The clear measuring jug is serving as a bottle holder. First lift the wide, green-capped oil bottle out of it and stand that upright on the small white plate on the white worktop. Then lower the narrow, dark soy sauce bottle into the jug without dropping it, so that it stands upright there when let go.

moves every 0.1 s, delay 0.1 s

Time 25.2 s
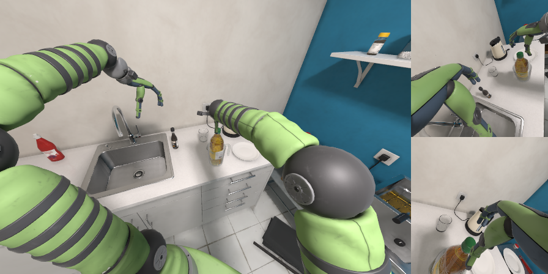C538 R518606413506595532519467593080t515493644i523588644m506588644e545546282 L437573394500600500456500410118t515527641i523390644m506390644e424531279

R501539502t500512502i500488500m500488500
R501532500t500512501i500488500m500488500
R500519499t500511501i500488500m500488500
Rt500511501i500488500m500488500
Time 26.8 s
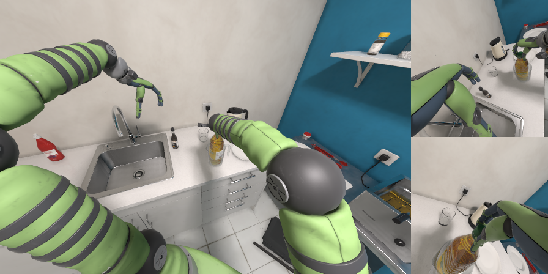C538 R518621414507595531518468593031t513519648i524565644m506565644e540549285 L437573394500600500456500410118t515527641i523390644m506390644e424531279

Rt505527498i497481493m499488495
Rt505531498i496478492m499487495
Rt505536497i496476490m499486494
Rt505535497
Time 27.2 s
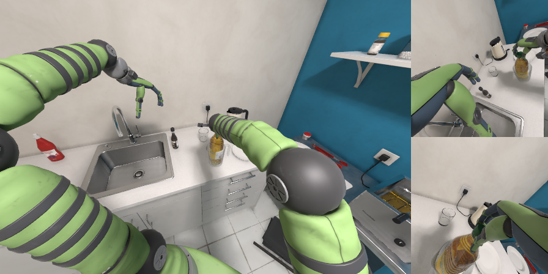C538 R518621414507595532518468593031t514519647i524565644m505565644e540549284 L437573394500600500456500410118t515527641i523390644m506390644e424531279

hold
hold
R501493498
R501485498
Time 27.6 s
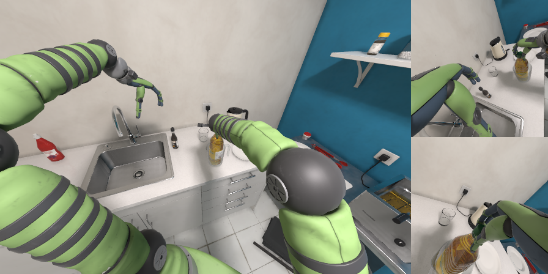C538 R518621414507595532518468593031t515520647i524566644m505565644e540549284 L437573394500600500456500410118t515527641i523390644m506390644e424531279

R501469499
R500450499
R500435498
R500425497
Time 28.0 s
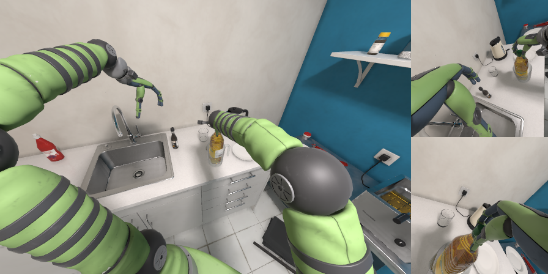C538 R519613413507595531518468593031t515519647i523566644m505565644e543546282 L438570393500600500456500410118t515527641i523390644m506390644e425528277

R500422496
R501423497
R504432498
R509444500
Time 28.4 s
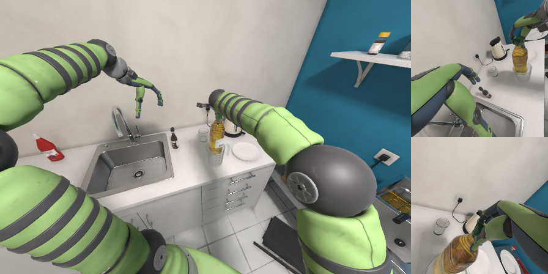C538 R518593414507595532518468593031t515519648i523566644m505565644e547546282 L437573394500600500456500410118t515527641i523390644m506390644e424531278

R516461503
R524475506i497475490m501487495
R532487510
R541493514
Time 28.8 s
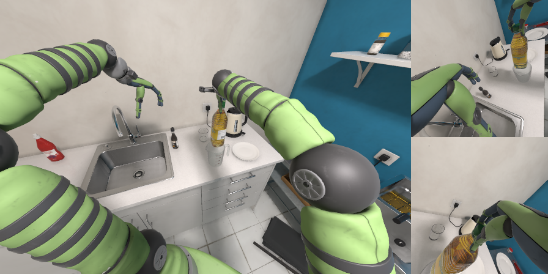C538 R522580415507595531518468593031t516519648i523566644m505565644e549547284 L437573394500600500456500410118t515527641i523390644m506390644e424531278

R550495517
R558496520501500500500
R564498522
R568500524
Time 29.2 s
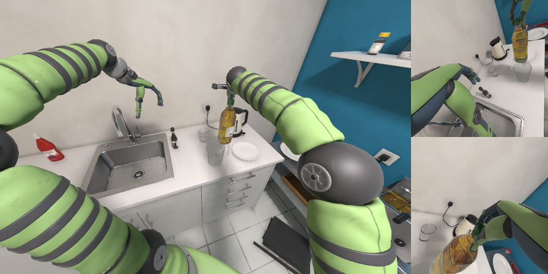C538 R535579420507595531518468593031t516519648i524565644m506565644e556548287 L437573394500600500456500410118t515527641i523390644m506390644e424531278

R567509524
R564519522501500500500
R558534520
R552545517
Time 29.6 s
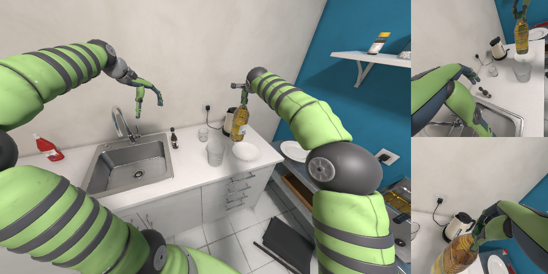C538 R556582428507595532518468593031t516520648i524565644m506565644e565554293 L437573394500600500456500410118t515527641i523390644m506390644e424531278

R544553514
R536558511
R527557508501500500500
R520552505
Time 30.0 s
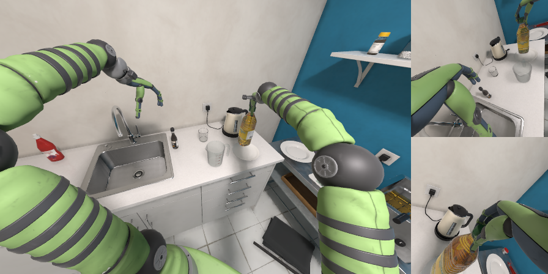C538 R570598434507594532518467593031t515520648i524565644m506565644e572558297 L437573394500600500456500410118t515527641i523390644m506390644e423531278

R512540502
R507527500
R503514499
hold
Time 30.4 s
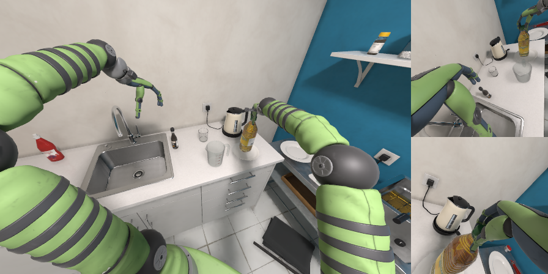C538 R576611435508594532518467593031t515519648i524565644m506565644e575558298 L438570392500600500456500410118t515527641i523390644m506390644e425528277

hold
hold
hold
R501497497e504501501
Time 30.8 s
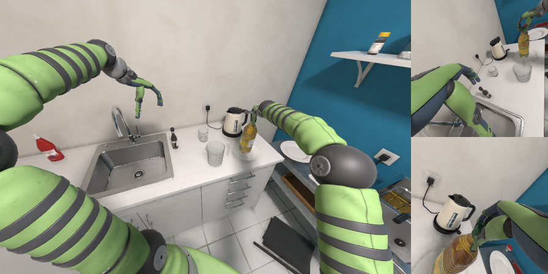C538 R576616436508594532518467593031t515520648i525565644m506565644e573560299 L437573394500600500456500410118t515527641i523390644m506390644e423531278

R500499497
R501501497
R500503498
R500503498
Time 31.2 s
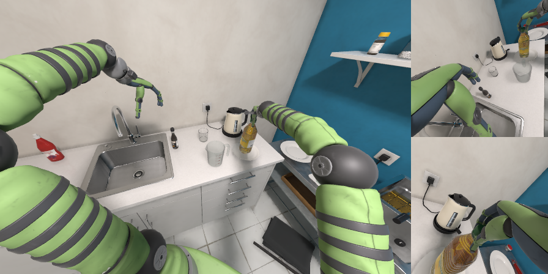C538 R576616436508594532518467593031t515520648i525565644m506565644e574561299 L437573394500600500456500410118t515527641i523390644m506390644e423531278

R500504498
R500504498
R500504497
R500504498
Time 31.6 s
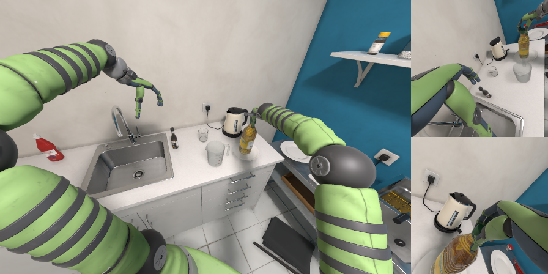C538 R576619436508594532518467593031t515520648i525565644m506565644e574561299 L437573394500600500456500410118t515527641i523390644m506390644e424531278

R500503498
R500503498
R501506497
R501496498
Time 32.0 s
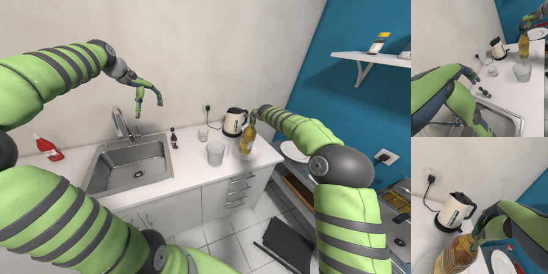C538 R575620436508594533518466592031t516520648i525566644m506565644e573561300 L437573394500600500456500410118t515527641i523390644m506390644e424531278

Rt505533497i495474490m500487495
hold
hold
hold
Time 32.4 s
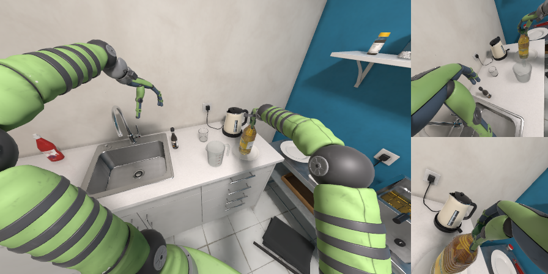C538 R576620436508594532518467593031t517520647i523566645m506565644e573561300 L437573394500600500456500410118t515527641i523390644m506390644e424531278

hold
Rt502531498i497475490m500488495
R501501498500500500500t501515500i498488496m500494498
R501502498t500499500i500500501m500500501
Ri500501500m500501500
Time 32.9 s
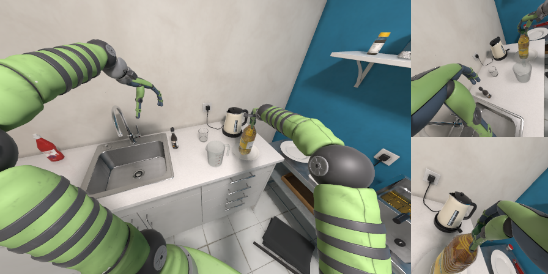C538 R576620436508594532518467593031t518520648i523566645m506565644e573561300 L437573394500600500456500410118t515527641i523390644m506390644e424531278

Rt500499500i500501500m500502500
Rt500499500i500501499m500502499
Rt500497500i500502499m500503499
R501501498t499489499i499507499m500508499
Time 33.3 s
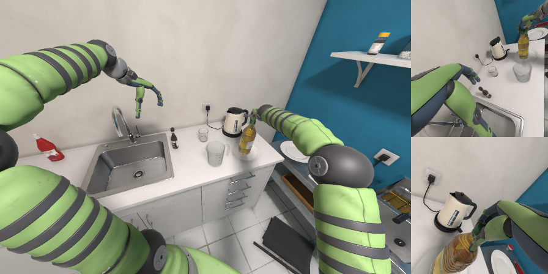C538 R576620437508594533518467593037t518517647i523570645m506568645e573561300 L437573394500600500456500410118t515527641i523390644m506390644e424531279

Rt498482497i499513498m500512499
Rt498481497i499518499m500515500
Rt499486497i500513499m500512500
Ri501506500
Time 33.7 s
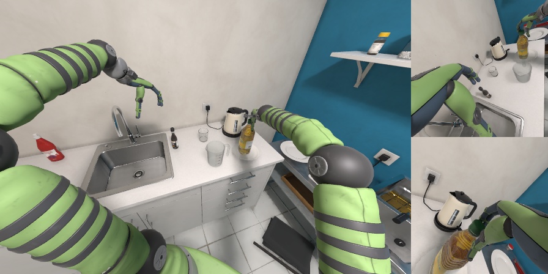C538 R576621436508594532518467593065t516501645i522583643m506580644e573561300 L437573394500600500456500410118t515527641i523390644m506390644e424531278

Ri501500500
hold
Rt499500500
hold
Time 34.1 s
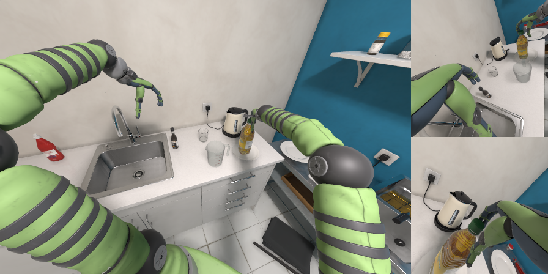C538 R576621436508594532518467593078t516495644i523588643m506587644e573561300 L437573394500600500456500410118t515527641i523390644m506390644e424531278

hold
hold
R501492498 L501499503502498500500t500498501i500502500m500502500
R501483498 L502498511504495499500t500493502i500508500m500508500
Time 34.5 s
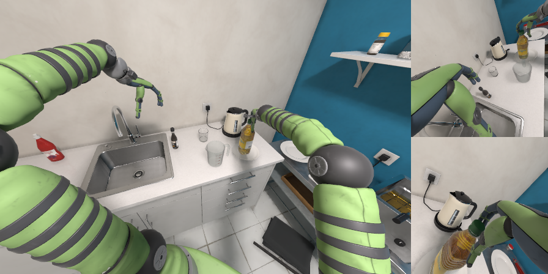C538 R576621436508594532518467593078t515495644i523588643m506587644e573561300 L437573394500600500456500410118t515527641i523390644m506390644e424531278

R501467498 L503499524508491498500t500489502i500512500m500512500
R501453496 L504499537512487498500t500489501i500512500m500512500
R503446489 L506499551514484497500t500492503i500512500m500512500
R505447478 L507499561516483497500t500490500i500511500m500512500
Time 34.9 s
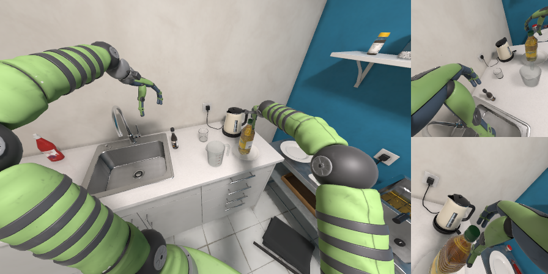C538 R576614436508594532518467593078t515495644i523588643m506587644e574560299 L437573400501600506463506407101t515517643i523401644m506401644e424530280

R509459462 L507499567517482497500t500492503i500501500m500501500
R512473448 L508501570517482497500t500485504i499509500m500504500
R514485441 L508508569517482497500t500501498i500503500
R514493441 L508517567517482497500
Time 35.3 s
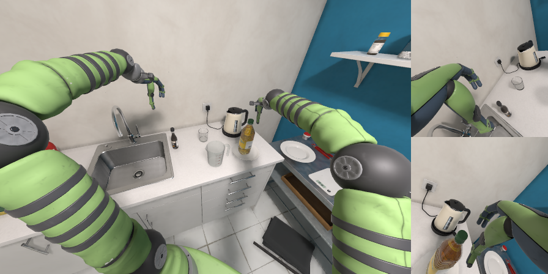C538 R578600428508594533518466592078t515495644i523588643m506587644e577551290 L439573421501597522481522404083t515507647i523409644m506408644e426531290

R512498453 L506527555515484498500t500504495m500502500
R508499467 L506533543513487498500t500499498
R506500479 L505537530511490498500t500496500
R503499487 L504543519508493498500t500491503i500506500m500504500
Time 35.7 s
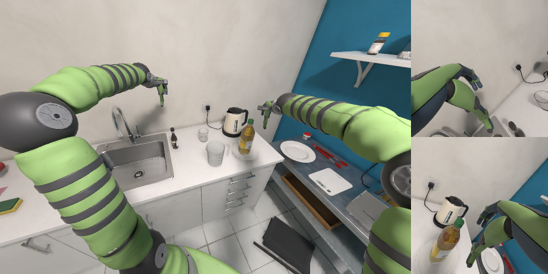C538 R582598413508594533518466592078t515495644i523588643m506587644e579541275 L440579441498593537499537407081t515509643i523413644m506412644e428533302

L503548511506496499500t500499500i500499500m501500500
L503550505m500499500
L502550502m500498500
L502548500i500499500
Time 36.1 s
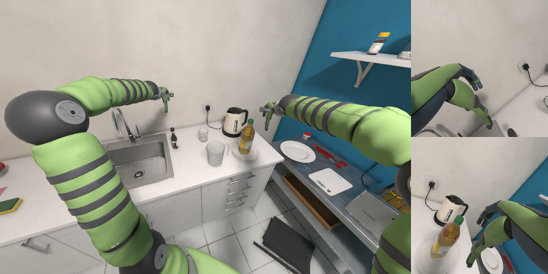C538 R582598410508594533518467592078t515495644i523588643m506587644e580539273 L441594447497590543505544410076t515505644i523414644m506413644e429534307

L501547499
L501547498
L500547498
L501549498
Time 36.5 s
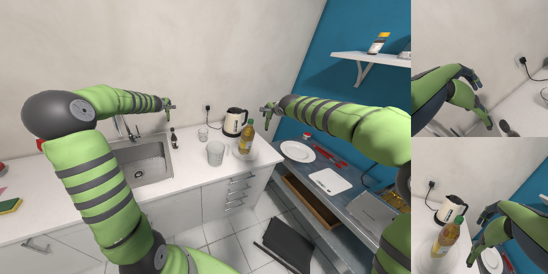C538 R582598410508594532518467593078t515495644i523588643m506587644e580539273 L441609447497590544505544410077t515505644i523413644m506413644e430535311

L501546499
L501538499
L501526499
L501514498
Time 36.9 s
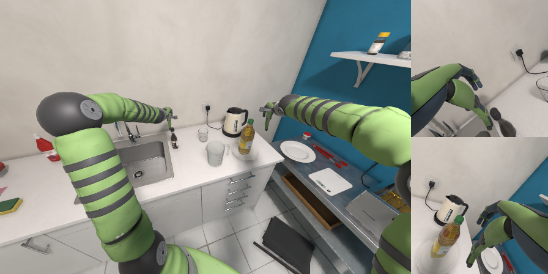C538 R582598410508594532518467593078t515495644i523588643m506587644e580540273 L441624447497590544505544410077t515505644i523413644m506413644e428539317

hold
hold
hold
hold
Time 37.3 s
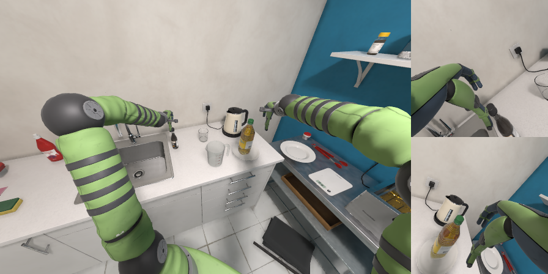C538 R582598410508594532518467593078t515495644i523588643m506587644e580539273 L442628447497590544505544410077t515505644i523413644m506413644e428540319

hold
hold
L500498498
L500497497
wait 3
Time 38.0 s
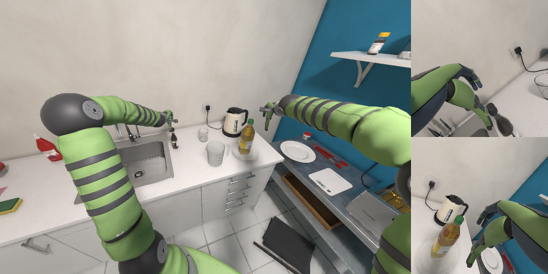C538 R582598410508594532518467593078t515495644i523588643m506587644e580539273 L441627447497590544505544410077t515505644i523413644m506413644e427540318

L501504504500499500500t500499500i500501500m500501500
L501512510t500495501i500505500m500505500
L501525512e494515523
L501535510t500495501i500505500m500505500
L500536505t500495501i500505500m500505500
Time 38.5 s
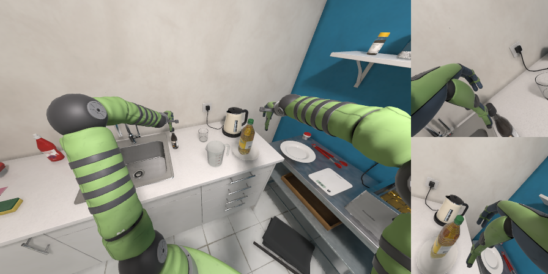C538 R582598410508594532518467593078t515495644i523588643m506587644e580540273 L442631449497590544506544410070t515502645i523416644m506416644e427541322

L500531501t500495501i500505500m500505500
L501520499t500495501i500505500m500505500
Lt499496500i500505500m500505500
L501503498t499496500i500505500m500505500
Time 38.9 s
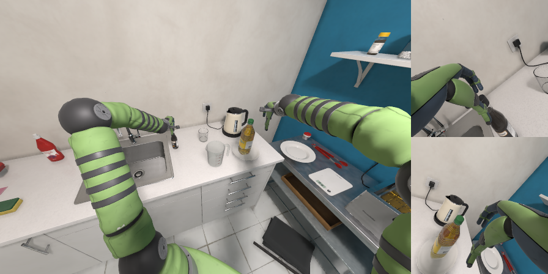C538 R582598410508594532518467593078t515495644i523588643m506587644e580539273 L441641451497590544506544410059t515496646i523422644m506422644e424546328

L501500497t500496500i500505500m500505500
Lt500495501i500505500m500505500
L500498496t500495501i500505500m500505500
Lt500495500i500505500m500505500
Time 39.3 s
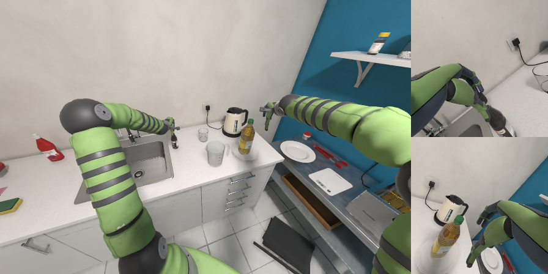C538 R582598410508594532518467593078t515495644i523588643m506587644e580539273 L442642450497590544506544410048t515491646i523428644m506428644e424547328

Li500505500m500505500
Lt500496500i500505500m500505500
Lt500495500i500505500m500505500
Lt500495500i500505500m500505500
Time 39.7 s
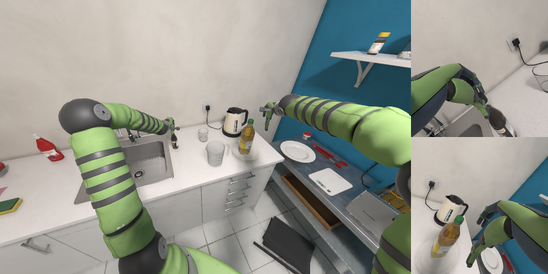C538 R582598410508594532518467593078t515495644i523588643m506587644e580539273 L441642450497590544506544410036t515485646i523434644m506434644e424546328

Lt500495500i500505500m500505500
Lt500499500i500501500m500501500
Lt500487501i499508497m500504498
Lt501472499i498516493m500508496
Lt502461496i497523490m500512494
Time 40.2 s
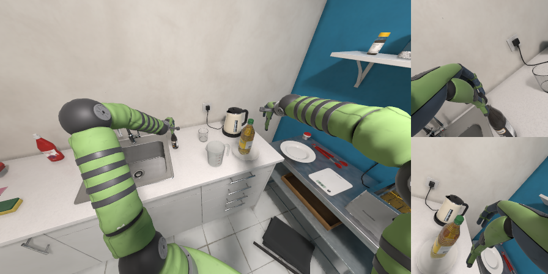C538 R582598410508594532518467593078t515495644i523588643m506587644e580539273 L441642450497590544506544410026t515479647i523438644m506438644e424546328

Lt503464496
Lt503465496i496524490m500515494
Lt504466496m499516493
Li495525490
